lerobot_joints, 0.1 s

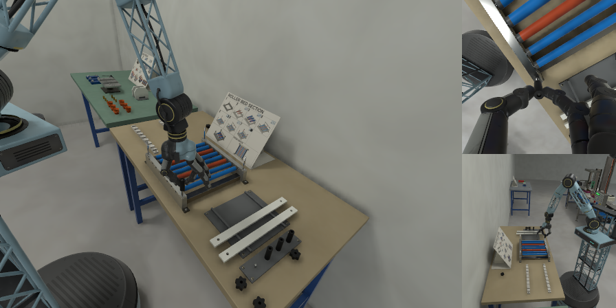R joints 34 34 -19 129 36 17 -29, 384 -395 987, 4 -6 -100, 57 -82 7, 11, tips 0 -19 175, 30 95 176, 0 16 178, -30 95 176. Torso joints 651. Base. Camera -107 -816 1519, 76 37 -53, 49 -87 10
{"j1.pos": 33.9, "j2.pos": 34.3, "j3.pos": -19.0, "j4.pos": 129.0, "j5.pos": 35.8, "j6.pos": 17.5, "j7.pos": -28.8, "grip.pos": 7, "thumb_x.pos": 0.0, "thumb_y.pos": -19.0, "thumb_z.pos": 175.0, "index_x.pos": 30.3, "index_y.pos": 95.3, "index_z.pos": 176.4, "middle_x.pos": 0.0, "middle_y.pos": 15.7, "middle_z.pos": 177.5, "ring_x.pos": -30.3, "ring_y.pos": 95.1, "ring_z.pos": 176.4, "t1.pos": 650.5, "forward.pos": 0.0, "left.pos": 0.0, "turn_left.pos": 0.0}

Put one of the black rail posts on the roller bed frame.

{"j1.pos": 36.5, "j2.pos": 36.1, "j3.pos": -16.1, "j4.pos": 128.9, "j5.pos": 37.4, "j6.pos": 15.0, "j7.pos": -30.5, "grip.pos": 0, "thumb_x.pos": 0.0, "thumb_y.pos": -11.0, "thumb_z.pos": 172.0, "index_x.pos": 30.3, "index_y.pos": 94.3, "index_z.pos": 176.4, "middle_x.pos": 0.0, "middle_y.pos": 2.7, "middle_z.pos": 172.5, "ring_x.pos": -30.3, "ring_y.pos": 95.0, "ring_z.pos": 176.5, "t1.pos": 650.6, "forward.pos": 0.0, "left.pos": 0.0, "turn_left.pos": 0.0}
